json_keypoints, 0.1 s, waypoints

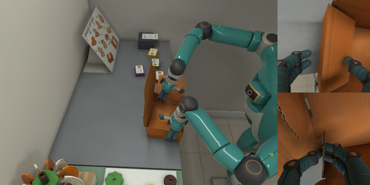R 558 -108 53, 24 -15 -96, 35 93 -5, 0, tips 0 -8 144, 12 7 146, -12 5 146. L 534 126 61, 23 -20 -95, -10 -98 18, 68, tips 0 51 145, 12 -33 146, -12 -34 147. Base. Camera 640 808 920, 4 -74 -67, -100 -5 0
{"right": {"points": [529.9, -90.3, 168.1, 554.9, -117.1, 53.4, 562.0, -98.4, 52.3], "thumb": [0.0, -7.6, 144.3], "index": [11.5, 6.9, 146.4], "middle": [-11.5, 5.0, 145.5]}, "left": {"points": [506.2, 150.1, 175.1, 529.6, 83.3, 68.7, 538.2, 169.4, 52.9], "thumb": [0.0, 51.5, 145.4], "index": [11.5, -33.3, 146.5], "middle": [-11.5, -34.0, 146.8]}, "base": [0.0, 0.0, 0.000]}

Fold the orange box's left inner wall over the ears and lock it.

{"right": {"points": [530.9, -90.5, 164.0, 554.6, -117.1, 48.9, 561.5, -98.4, 47.8], "thumb": [0.0, 21.3, 125.2], "index": [11.5, -22.1, 127.5], "middle": [-11.5, -10.2, 139.2]}, "left": {"points": [507.4, 151.0, 172.3, 531.0, 85.5, 67.1, 539.2, 160.6, 50.6], "thumb": [0.0, 40.5, 145.4], "index": [11.5, -30.3, 145.5], "middle": [-11.5, -31.0, 145.8]}, "base": [0.8, -0.1, -0.001]}
